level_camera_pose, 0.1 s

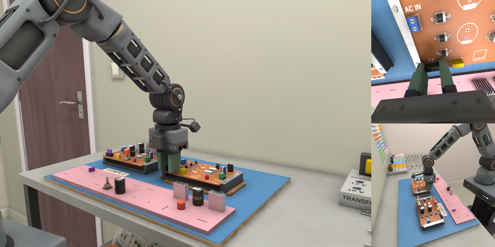R -49 246 761, 0 100 0, 80 0 -60, 25. Base. Camera 306, 0 17 99, 100 1 0
R488562440500600500580500440025 B500500500

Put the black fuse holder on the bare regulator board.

R488564440500600500580500440000
